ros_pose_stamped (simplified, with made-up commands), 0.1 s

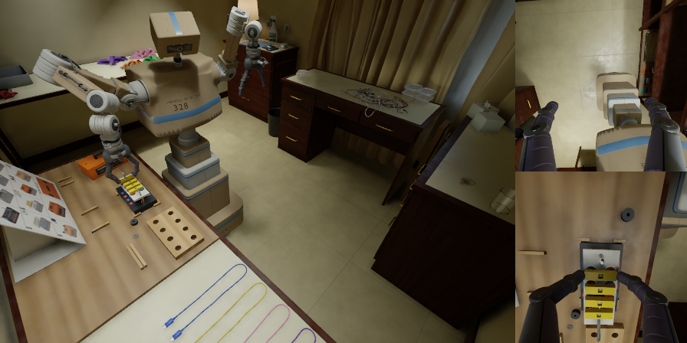R 311 -450 902, -4 1 -100, -1 100 1, 46, tips 0 -32 146, 0 30 147. L 371 173 1114, 0 0 -100, 0 -100 0, 126, tips 0 75 146, 0 -74 147. Base. Camera 1195 -613 1556, -54 55 -64, 70 72 2
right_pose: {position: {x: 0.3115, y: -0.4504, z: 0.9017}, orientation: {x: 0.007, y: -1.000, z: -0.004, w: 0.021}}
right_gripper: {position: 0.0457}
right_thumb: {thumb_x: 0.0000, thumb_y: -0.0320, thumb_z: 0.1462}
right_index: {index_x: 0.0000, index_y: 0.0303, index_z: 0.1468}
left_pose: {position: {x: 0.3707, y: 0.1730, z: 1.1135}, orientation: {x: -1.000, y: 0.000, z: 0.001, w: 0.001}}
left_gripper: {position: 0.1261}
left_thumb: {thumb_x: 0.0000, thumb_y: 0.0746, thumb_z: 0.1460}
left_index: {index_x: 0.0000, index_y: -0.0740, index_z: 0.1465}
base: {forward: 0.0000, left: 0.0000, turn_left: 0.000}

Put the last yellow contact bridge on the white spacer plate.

right_pose: {position: {x: 0.3116, y: -0.4509, z: 0.9008}, orientation: {x: 0.006, y: -1.000, z: -0.004, w: 0.021}}
right_gripper: {position: 0.0307}
right_thumb: {thumb_x: 0.0000, thumb_y: -0.0262, thumb_z: 0.1451}
right_index: {index_x: 0.0000, index_y: 0.0208, index_z: 0.1449}
left_pose: {position: {x: 0.3706, y: 0.1730, z: 1.1136}, orientation: {x: -1.000, y: 0.000, z: 0.001, w: 0.001}}
base: {forward: -0.0001, left: -0.0001, turn_left: 0.000}
